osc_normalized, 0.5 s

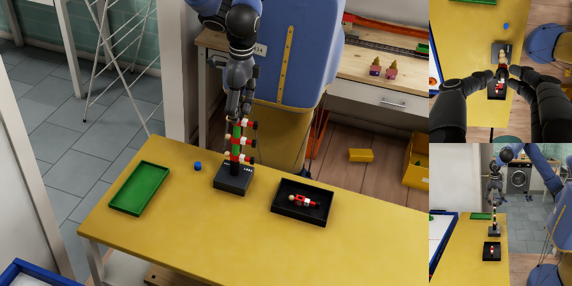R 652 34 276, 0 1 -100, -100 0 0, 28, tips 0 -25 176, 15 25 177, -15 25 177. Camera 1595 313 1042, -70 -26 -67, -36 93 2

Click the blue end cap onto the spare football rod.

[-0.007, -0.033, 0.277, 0.000, 0.000, 0.000, 0.58, 0.000, -0.009, 0.007, 0.000, 0.003, 0.007, 0.000, 0.002, 0.006]
